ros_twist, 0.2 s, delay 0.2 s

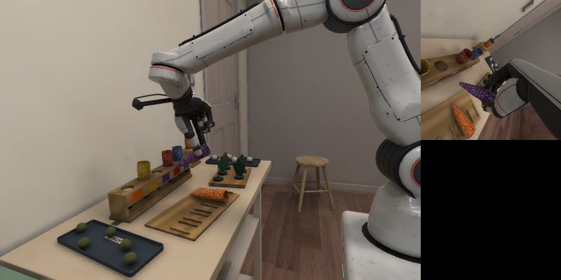R 608 -53 925, -22 -20 -95, 41 -91 9, 31, tips 22 38 176, 34 90 178, 9 92 178, -14 60 80, -31 60 72. Base. Camera 227 621 1103, 44 -88 -19, -90 -44 -4

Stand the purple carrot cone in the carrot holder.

twist: {linear: {x: 0.072, y: 0.025, z: 0.042}, angular: {x: -0.43, y: 0.31, z: 0.51}}
gripper: {position: 0.017}
thumb: {thumb_x: 0.000, thumb_y: 0.000, thumb_z: 0.000}
index: {index_x: 0.000, index_y: 0.000, index_z: 0.000}
middle: {middle_x: 0.000, middle_y: 0.000, middle_z: 0.000}
ring: {ring_x: 0.000, ring_y: 0.000, ring_z: 0.000}
little: {little_x: 0.000, little_y: 0.000, little_z: 0.000}
cmd_vel: {linear: {x: 0.000, y: 0.000}, angular: {z: 0.00}}
